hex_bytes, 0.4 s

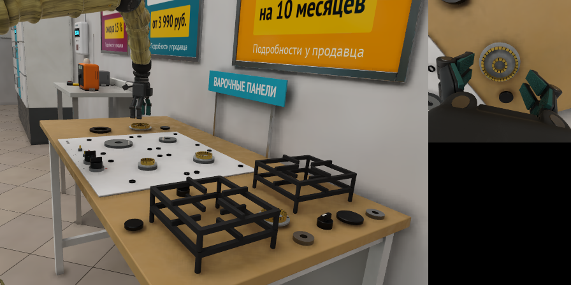R -318 280 1528, 0 100 0, 18 0 98, 99. Base. Camera 344, 2 24 97, 100 -7 0

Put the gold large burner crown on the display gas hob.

8088029BD8077FE8981B8800800800
